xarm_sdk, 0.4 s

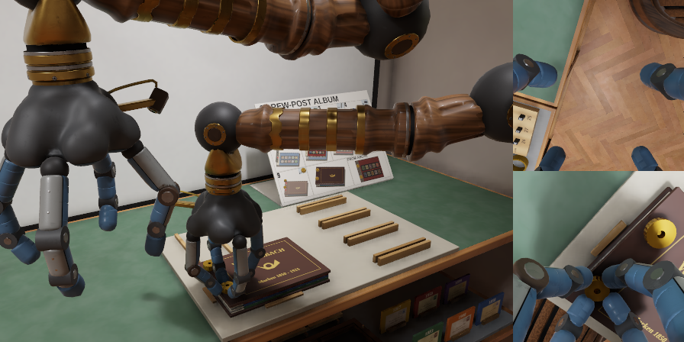R 492 201 57, 0 0 -100, -5 -100 0, 21, tips 0 -22 178, 20 -1 179, 1 19 178, -21 1 178. L 347 429 269, 0 -1 -100, -43 -90 1, 114, tips 0 67 179, 66 0 179, 0 -66 179, -66 0 179. Base. Camera -116 474 506, 82 -45 -34, -49 -87 -2
right.set_servo_cartesian([492.2, 200.9, 57.2, 180.0, 0.0, -2.7])
right.set_gripper_position(93)
right.move_thumb(0.0, -21.8, 178.3)
right.move_index(20.1, -1.4, 178.6)
right.move_middle(1.1, 19.2, 177.5)
right.move_ring(-20.9, 1.0, 177.9)
left.set_servo_cartesian([347.3, 428.7, 269.1, 179.6, -0.1, -25.2])
left.set_gripper_position(495)
left.move_thumb(0.0, 66.9, 178.9)
left.move_index(66.4, 0.3, 178.6)
left.move_middle(0.1, -66.5, 178.5)
left.move_ring(-66.5, 0.2, 178.6)
base.move(0.0, 0.0, 0.0)

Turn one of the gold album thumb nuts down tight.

right.set_servo_cartesian([492.2, 201.5, 60.5, 179.8, 0.1, 26.8])
right.set_gripper_position(125)
right.move_thumb(0.0, -24.7, 177.1)
right.move_index(23.7, -0.2, 177.6)
right.move_middle(1.1, 23.2, 177.5)
right.move_ring(-23.8, 0.9, 176.7)
left.set_servo_cartesian([347.4, 428.7, 269.1, 179.7, 0.0, -25.2])
left.move_thumb(0.0, 67.1, 179.0)
left.move_index(66.7, 0.3, 178.6)
left.move_middle(0.2, -66.4, 178.6)
left.move_ring(-66.5, 0.2, 178.7)
base.move(0.0, -0.1, 0.0)
